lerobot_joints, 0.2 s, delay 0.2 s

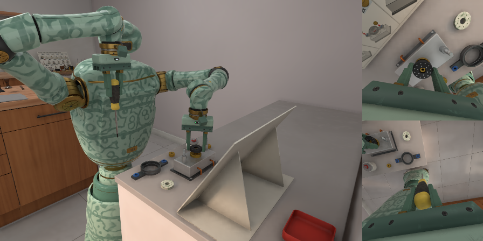R joints 151 45 -90 124 -84 122 -142, 317 -166 296, -1 0 -100, 5 -100 0, 29. L joints 114 21 -98 97 131 -101 52, 499 52 85, 0 -1 -100, -81 -58 1, 46. Torso joints 225. Base. Camera 960 -549 447, -63 70 -32, 74 67 2
{"right_j1.pos": 151.1, "right_j2.pos": 45.2, "right_j3.pos": -90.0, "right_j4.pos": 124.0, "right_j5.pos": -83.9, "right_j6.pos": 121.9, "right_j7.pos": -142.2, "right_grip.pos": 26, "left_j1.pos": 113.8, "left_j2.pos": 20.7, "left_j3.pos": -97.9, "left_j4.pos": 97.3, "left_j5.pos": 131.0, "left_j6.pos": -101.5, "left_j7.pos": 52.4, "left_grip.pos": 42, "t1.pos": 225.2, "forward.pos": 0.0, "left.pos": 0.0, "turn_left.pos": 0.0}

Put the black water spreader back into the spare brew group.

{"right_j1.pos": 151.1, "right_j2.pos": 45.2, "right_j3.pos": -90.0, "right_j4.pos": 123.9, "right_j5.pos": -83.9, "right_j6.pos": 122.0, "right_j7.pos": -142.2, "right_grip.pos": 17, "left_j1.pos": 112.6, "left_j2.pos": 20.7, "left_j3.pos": -98.2, "left_j4.pos": 97.4, "left_j5.pos": 129.3, "left_j6.pos": -100.6, "left_j7.pos": 52.2, "left_grip.pos": 36, "t1.pos": 225.2, "forward.pos": 0.1, "left.pos": -0.2, "turn_left.pos": 0.0}
